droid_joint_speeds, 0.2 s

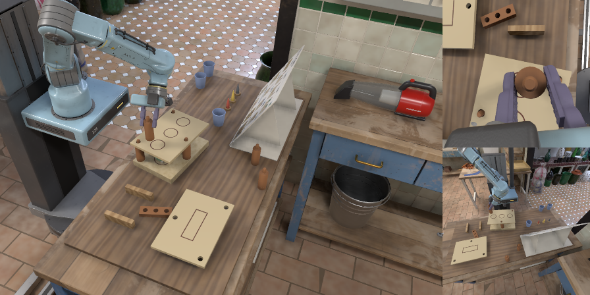R joints 48 40 67 123 -111 97 111, 494 -117 223, 15 -65 -74, -98 -21 0, 29. Torso joints 514. Base. Camera 1038 -972 1049, -25 69 -68, 93 37 4

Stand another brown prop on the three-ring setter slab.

[0.18, -0.11, 0.17, 0.38, 0.14, 0.12, 0.44, 0.68, -0.003, 0.000, 0.000, 0.00]
